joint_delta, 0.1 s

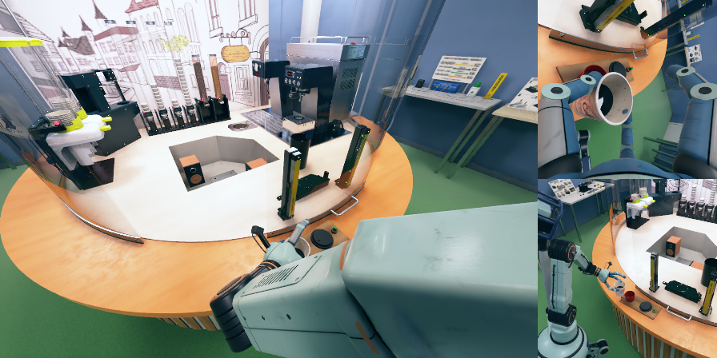R joints -54 3 138 100 -74 26, 343 117 167, 71 -52 -47, -32 -84 43, 89, tips 0 -47 147, 57 33 146, -38 21 147. Torso joints 149. Base. Camera 69 207 612, 79 -3 -62, -3 -100 0

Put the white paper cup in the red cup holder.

R548499481470528475485t500504500i500500500m505495499 B500500500
